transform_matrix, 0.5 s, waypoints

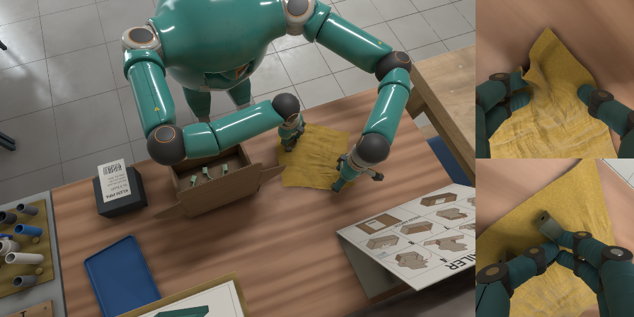R 399 134 806, -3 30 -95, -54 80 27, 0, tips 0 -5 143, 12 7 146, -12 8 146. L 574 215 796, -1 0 -100, 63 -77 0, 44, tips 0 30 144, 12 -30 145, -12 -32 145. Base. Camera 715 -179 1646, -33 13 -93, 33 94 1
right matrix: -0.842 -0.539 -0.025 0.399 -0.521 0.800 0.299 0.134 -0.141 0.265 -0.954 0.806; gripper: 0.000; thumb: 0.000 -0.005 0.143; index: 0.012 0.007 0.146; middle: -0.012 0.008 0.146
left matrix: 0.773 0.635 -0.005 0.574 0.635 -0.773 0.001 0.215 -0.003 -0.004 -1.000 0.796; gripper: 0.044; thumb: 0.000 0.030 0.144; index: 0.012 -0.030 0.145; middle: -0.012 -0.032 0.145
base: 0.000 0.000 0.000

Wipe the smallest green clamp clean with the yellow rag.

right matrix: -0.843 -0.535 -0.065 0.463 -0.531 0.805 0.263 0.170 -0.088 0.257 -0.963 0.806; thumb: 0.000 0.007 0.137; index: 0.012 -0.004 0.141; middle: -0.012 -0.004 0.140
left matrix: 0.770 0.638 -0.007 0.574 0.638 -0.770 -0.011 0.217 -0.012 0.005 -1.000 0.782; gripper: 0.047; thumb: 0.000 0.033 0.145; index: 0.012 -0.031 0.146; middle: -0.012 -0.031 0.147
base: -0.001 0.000 0.000
